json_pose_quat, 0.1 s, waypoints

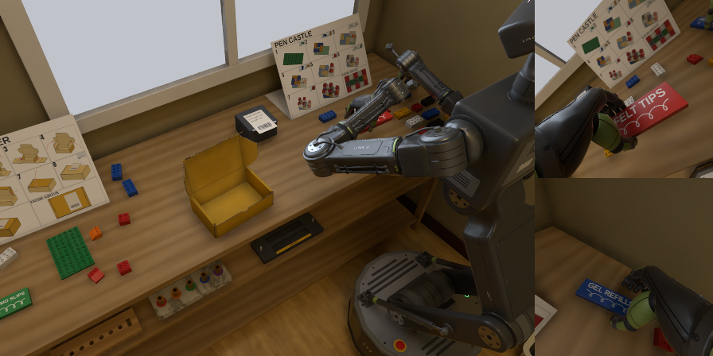R 609 -338 40, 27 2 -96, 5 -100 -1, 63, tips 15 8 125, 21 86 125, 4 86 125, -13 87 122, -27 88 109. L 431 52 146, 0 0 -100, -100 1 0, 52, tips 15 -11 125, 20 -78 126, 3 -79 126, -13 -79 121, -28 -90 109. Base. Camera -330 937 1082, 57 -37 -73, -55 -84 0
{"right": {"position": [0.609, -0.338, 0.040], "rotation": [0.006, -0.991, -0.027, -0.134], "gripper": 0.063, "thumb": [0.015, 0.008, 0.125], "index": [0.021, 0.086, 0.125], "middle": [0.004, 0.086, 0.125], "ring": [-0.013, 0.087, 0.122], "little": [-0.027, 0.088, 0.109]}, "left": {"position": [0.431, 0.052, 0.146], "rotation": [0.002, -0.702, 0.712, 0.001], "gripper": 0.052, "thumb": [0.015, -0.011, 0.125], "index": [0.020, -0.078, 0.126], "middle": [0.003, -0.079, 0.126], "ring": [-0.013, -0.079, 0.121], "little": [-0.028, -0.090, 0.109]}, "base": [0.000, 0.000, 0.000]}

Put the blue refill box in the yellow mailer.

{"right": {"position": [0.608, -0.339, 0.032], "rotation": [0.007, -0.991, -0.027, -0.135], "gripper": 0.064, "thumb": [0.015, 0.007, 0.125], "index": [0.021, 0.085, 0.125]}, "left": {"position": [0.432, 0.052, 0.146], "gripper": 0.038, "thumb": [0.015, -0.029, 0.123], "index": [0.020, -0.069, 0.125], "middle": [0.004, -0.072, 0.124], "ring": [-0.013, -0.077, 0.122], "little": [-0.027, -0.090, 0.109]}, "base": [0.000, -0.001, 0.000]}
